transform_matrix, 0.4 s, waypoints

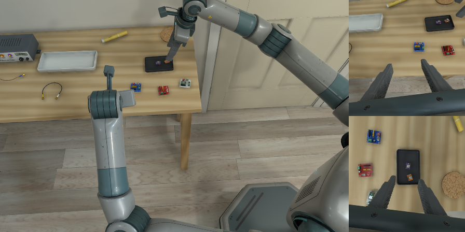R 801 -93 95, 31 13 -94, 62 -78 9, 56. L 775 196 120, 50 -40 -77, -63 -78 0, 70. Camera 275 446 865, 35 -37 -86, -74 -67 -2
right matrix: 0.724 0.616 0.310 0.801 0.609 -0.782 0.130 -0.093 0.322 0.095 -0.942 0.095; gripper: 0.056
left matrix: 0.597 -0.629 0.498 0.775 -0.483 -0.777 -0.403 0.196 0.641 0.000 -0.768 0.120; gripper: 0.070

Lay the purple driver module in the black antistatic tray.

right matrix: 0.698 0.620 0.358 0.766 0.597 -0.780 0.187 -0.118 0.395 0.084 -0.915 0.110; gripper: 0.060
left matrix: 0.597 -0.629 0.499 0.775 -0.483 -0.778 -0.403 0.197 0.641 -0.001 -0.768 0.120
